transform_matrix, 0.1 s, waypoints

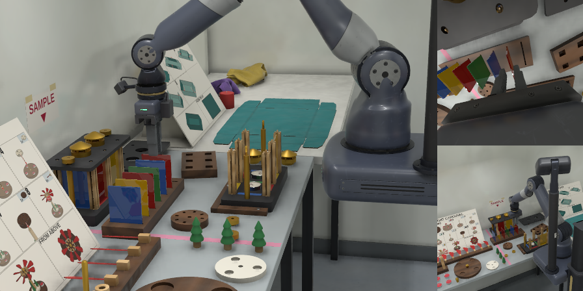R 554 108 120, -1 0 -100, 0 -100 0, 18. Base. Camera 36 1616 620, 23 -93 -30, -97 -23 -3
matrix: 1.000 0.000 -0.006 0.554 0.001 -1.000 0.002 0.108 -0.006 -0.002 -1.000 0.120; gripper: 0.018
base: 0.000 0.000 0.000

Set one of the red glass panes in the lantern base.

matrix: 1.000 0.003 -0.003 0.554 0.003 -1.000 0.004 0.108 -0.003 -0.004 -1.000 0.104; gripper: 0.019
